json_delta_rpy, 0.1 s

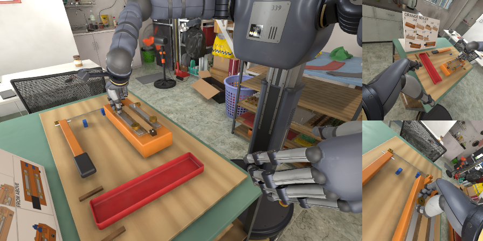R 563 -273 97, 0 0 -100, -11 -99 0, 20, tips 16 28 124, 24 62 126, 7 65 125, -10 40 66, -21 39 60. L 517 298 255, -36 -74 -57, -93 31 18, 96, tips 15 12 123, 21 -106 124, 4 -106 125, -13 -107 122, -28 -104 102. Base. Camera 766 371 441, -51 -67 -54, -78 63 -3

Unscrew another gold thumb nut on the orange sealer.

{"right": {"position": {"x": 0.3, "y": -0.3, "z": 0.1}, "rotation": {"roll": 0.0, "pitch": 0.0, "yaw": 11.7}, "grip": 0.04, "thumb": {"thumb_x": -0.5, "thumb_y": 1.3, "thumb_z": -0.7}}}
